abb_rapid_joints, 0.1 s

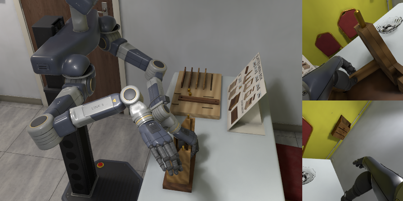R joints 89 92 -73 105 40 -79 65, 473 -540 376, 27 -32 -91, 58 -70 42, 96, tips 15 -12 123, 21 106 124, 4 106 125, -13 107 122, -28 104 102. L joints -28 70 -80 47 28 -72 81, 527 -225 102, 7 -2 -100, -100 5 -7, 3, tips 15 -37 124, 23 -55 126, 6 -55 125, -10 -43 56, -22 -42 51. Torso joints 555. Base. Camera 547 -1198 1084, -15 80 -58, 99 16 -3
T_ROB_R: MoveAbsJ [88.5,91.6,-72.9,105.4,39.8,-79.2,65.1], vmax, fine, tool0;
T_ROB_R: g_MoveTo 96.0;
T_ROB_R: Set_thumb [15.0,-12.1,123.1];
T_ROB_R: Set_index [21.1,105.7,124.2];
T_ROB_R: Set_middle [4.0,106.3,125.3];
T_ROB_R: Set_ring [-12.5,106.7,121.6];
T_ROB_R: Set_little [-28.1,104.4,102.2];
T_ROB_L: MoveAbsJ [-28.1,70.0,-80.2,47.0,28.2,-72.1,80.8], vmax, fine, tool0;
T_ROB_L: g_MoveTo 3.1;
T_ROB_L: Set_thumb [15.1,-36.7,124.1];
T_ROB_L: Set_index [23.1,-54.7,125.6];
T_ROB_L: Set_middle [6.3,-54.8,124.9];
T_ROB_L: Set_ring [-10.1,-42.6,56.0];
T_ROB_L: Set_little [-21.9,-41.7,51.0];
Set_torso [554.9];
Set_base [0.0,0.0,0.0];

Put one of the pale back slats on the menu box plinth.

T_ROB_R: Set_thumb [14.9,-12.0,123.1];
T_ROB_R: Set_ring [-12.6,106.7,121.6];
T_ROB_R: Set_little [-28.2,104.3,102.2];
T_ROB_L: MoveAbsJ [-28.8,68.4,-80.5,45.1,27.1,-70.0,81.7], vmax, fine, tool0;
T_ROB_L: g_MoveTo 0.0;
T_ROB_L: Set_thumb [17.2,-52.1,118.9];
T_ROB_L: Set_index [21.4,-46.1,122.4];
T_ROB_L: Set_middle [5.2,-47.7,121.4];
T_ROB_L: Set_ring [-10.6,-42.1,56.2];
T_ROB_L: Set_little [-21.5,-41.7,50.9];
